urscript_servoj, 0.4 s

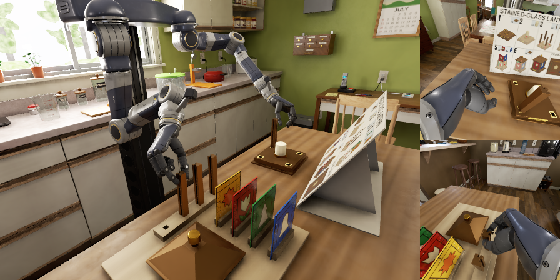R joints 20 1 -14 113 -41 -86 102, 433 -375 138, 55 -13 -82, -22 -97 0, 8, tips 15 29 125, 16 60 126, 6 44 74, -10 40 66, -21 39 59. L joints 63 82 -129 83 40 5 100, 551 244 98, 15 -66 -73, -97 -22 1, 16, tips 15 -31 124, 21 -62 126, 4 -62 125, -12 -63 122, -28 -65 109. Torso joints 699. Base. Camera 751 -760 439, -47 80 -39, 87 49 -5
servoj([0.3481, 0.0201, -0.2462, 1.9749, -0.7070, -1.4985, 1.7719]) # right
rq_move(235) # right
set_thumb([0.015, 0.029, 0.125]) # right
set_index([0.016, 0.060, 0.126]) # right
set_middle([0.006, 0.044, 0.074]) # right
set_ring([-0.010, 0.040, 0.066]) # right
set_little([-0.021, 0.039, 0.059]) # right
servoj([1.0950, 1.4322, -2.2520, 1.4535, 0.6997, 0.0845, 1.7403]) # left
rq_move(213) # left
set_thumb([0.015, -0.031, 0.124]) # left
set_index([0.021, -0.062, 0.126]) # left
set_middle([0.004, -0.062, 0.125]) # left
set_ring([-0.012, -0.063, 0.122]) # left
set_little([-0.028, -0.065, 0.109]) # left
set_torso([0.699])
set_base([0.000, 0.000, 0.0000])

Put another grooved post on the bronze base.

rq_move(255) # right
set_thumb([0.019, 0.059, 0.113]) # right
set_index([0.021, 0.033, 0.113]) # right
set_middle([0.006, 0.044, 0.069]) # right
set_ring([-0.010, 0.040, 0.061]) # right
set_little([-0.019, 0.037, 0.057]) # right
set_base([0.000, 0.000, 0.0002])
